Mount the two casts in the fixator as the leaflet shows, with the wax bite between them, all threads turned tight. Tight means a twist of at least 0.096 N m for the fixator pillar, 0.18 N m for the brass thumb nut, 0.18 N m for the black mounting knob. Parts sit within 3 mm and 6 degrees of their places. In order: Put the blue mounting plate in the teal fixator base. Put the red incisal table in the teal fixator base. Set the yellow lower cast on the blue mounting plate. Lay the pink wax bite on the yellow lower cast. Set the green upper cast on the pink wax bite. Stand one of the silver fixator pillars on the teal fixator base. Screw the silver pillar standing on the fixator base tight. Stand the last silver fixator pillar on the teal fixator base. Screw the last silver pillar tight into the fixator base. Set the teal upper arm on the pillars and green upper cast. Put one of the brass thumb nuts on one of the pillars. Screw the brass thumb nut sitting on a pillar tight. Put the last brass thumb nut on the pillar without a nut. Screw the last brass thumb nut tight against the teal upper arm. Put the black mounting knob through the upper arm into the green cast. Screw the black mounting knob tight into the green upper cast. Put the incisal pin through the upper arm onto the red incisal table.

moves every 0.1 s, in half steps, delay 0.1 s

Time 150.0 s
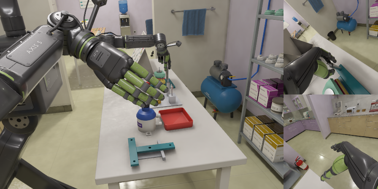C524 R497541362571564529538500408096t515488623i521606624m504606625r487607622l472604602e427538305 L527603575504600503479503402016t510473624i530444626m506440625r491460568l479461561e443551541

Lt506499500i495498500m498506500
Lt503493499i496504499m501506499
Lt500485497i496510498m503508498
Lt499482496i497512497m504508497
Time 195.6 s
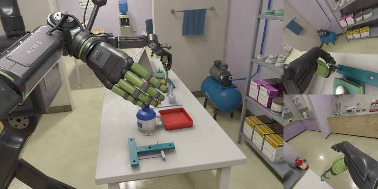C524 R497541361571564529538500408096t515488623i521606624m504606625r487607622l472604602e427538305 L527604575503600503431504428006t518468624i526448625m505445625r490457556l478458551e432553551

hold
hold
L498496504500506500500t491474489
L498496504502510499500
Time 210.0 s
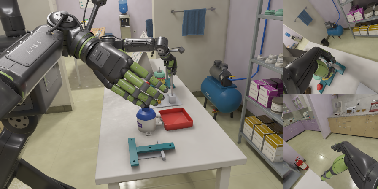C524 R497541362571564529538500408096t515488623i521606624m504606625r487607622l472604602e427538305 L531603545500600507454506411016t515470624i528444625m505435625r490458562l479460556e444554539

Lt506495500i494496500m496506500
Lt500490499i495504499m501508499
Lt495486497i496510498m504510497
Lt494485496i498512497m504510496
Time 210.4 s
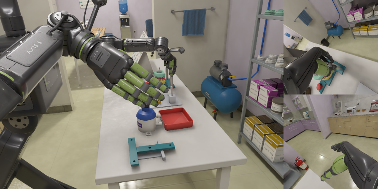C524 R497541361571564529538500408096t515488623i521606624m504606625r487607622l472604602e427538305 L531603545500600507454506411008t521464624i521440625m501443625r490458562l479460556e444554539

Lt492489497i499513496m503506498
Lt492489496m502505497
Li500512496m502505497
Lt493487495i501512496m502506496
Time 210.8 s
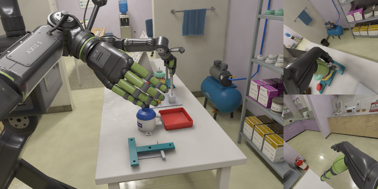C524 R497541361571564529538500408096t515488623i521606624m504606625r487607622l472604602e427538305 L531603545500600507454506411008t518465625i520442625m503442625r490458562l479460556e444554539

Li501512496m503507496
Lt495485495i500512497
Lt497484494i499511497m502508496
Lt498484494i499511497m502509496
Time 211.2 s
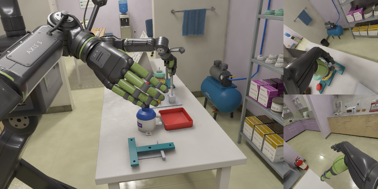C524 R497541361571564529538500408096t515488623i521606624m504606625r487607622l472604602e427538305 L531603545500600507454506411008t512466624i523446625m507439626r490458562l479460556e444554539

hold
Lt500502500i503499500m501498499
Lt501504500i505497500m499495499
Lt502504500i505496501m498496500
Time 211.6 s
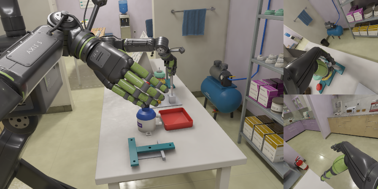C524 R497541361571564529538500408096t515488623i521606624m504606625r487607622l472604602e427538305 L531603545500600507454506411009t509467624i526449625m511437625r490458562l479460556e444554539

Lt505503500i502494501m495499500
Lt509501500i497492500m492502500
Lt511498500i494492500m491505500
Lt508496500i494495500m494506500
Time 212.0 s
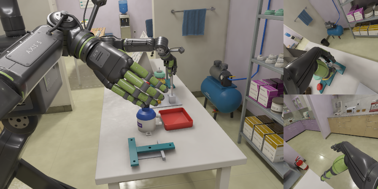C524 R497541362571564529538500408096t515488623i521606624m504606625r487607622l472604602e427538305 L531603545500600507454506411017t517470624i527441625m503435625r490458562l479460556e444554539

Lt502493499i496501499m499507499
Lt497488498i496508498m503509498
Lt494485496i497512497m504511496
Lt492489497i498513496m503506498
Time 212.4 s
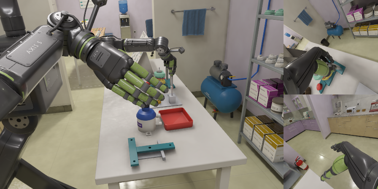C524 R497541361571564529538500408096t515488623i521606624m504606625r487607622l472604602e427538305 L531603545500600507454506411007t520464624i521440625m501443625r490458562l479460556e444554539

hold
Lt493489496i500512496m503505497
Lt493487495i501512496
Lm503506497
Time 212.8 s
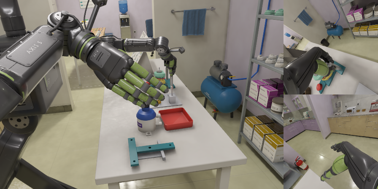C524 R497541361571564529538500408096t515488623i521606624m504606625r487607622l472604602e427538305 L531603545500600507454506411008t517465624i521442625m504442625r490458562l479460556e444554539

Lt494485495i500512497
Li499512497m503508496
Lt497484494i499511497
Li499510497
